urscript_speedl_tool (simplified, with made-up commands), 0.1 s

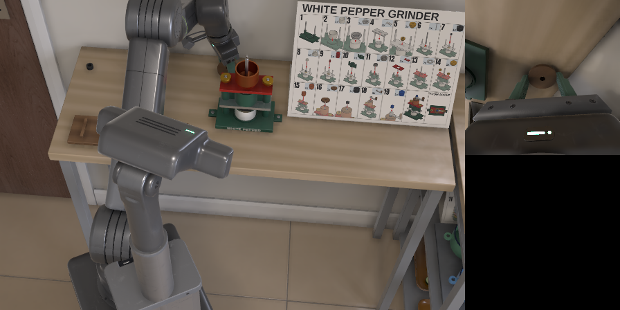R -2 1351 1304, 16 98 7, -42 0 91, 57. Base. Camera 1372, 1 80 59, 100 -1 0

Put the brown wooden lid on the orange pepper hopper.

speedl(in_tool([-0.007, -0.003, -0.044, 0.00, 0.01, -0.04]), a=5)
rq_move(146)
set_base([0.000, 0.000, 0.00])
